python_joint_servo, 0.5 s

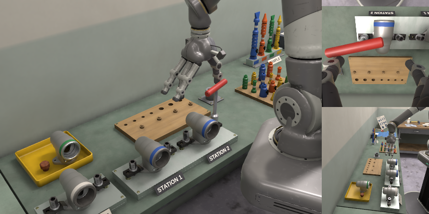R joints 33 9 0 122 -15 57 -112, 411 -231 1033, 0 0 -100, 45 90 0, 140, tips 0 -83 176, 30 124 157, 0 80 178, -30 124 157. Torso joints 777. Camera 28 748 1567, 42 -76 -50, -89 -46 -5
arm.servo_j([0.584, 0.152, 0.003, 2.138, -0.267, 0.992, -1.952])
arm.gripper.move(0.140)
arm.move_thumb(0.000, -0.083, 0.176)
arm.move_index(0.030, 0.124, 0.157)
arm.move_middle(0.000, 0.080, 0.178)
arm.move_ring(-0.030, 0.124, 0.157)
torso.move(0.777)

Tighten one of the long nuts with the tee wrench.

arm.servo_j([0.665, 0.117, -0.028, 2.184, -0.260, 0.986, -2.210])
arm.move_middle(0.000, 0.081, 0.178)
